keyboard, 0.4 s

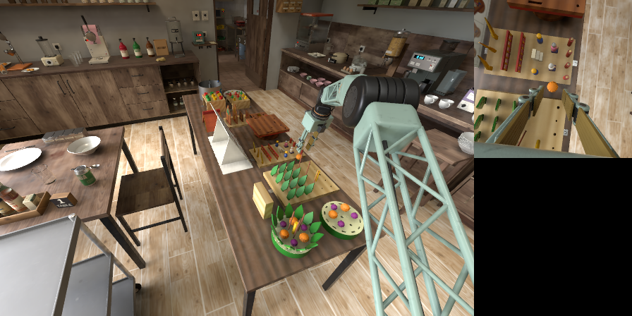R 401 692 923, -6 98 17, 95 0 32, 51. Base. Camera 788, 0 64 77, 100 0 0

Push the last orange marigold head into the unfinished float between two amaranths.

> a2 f28 w5
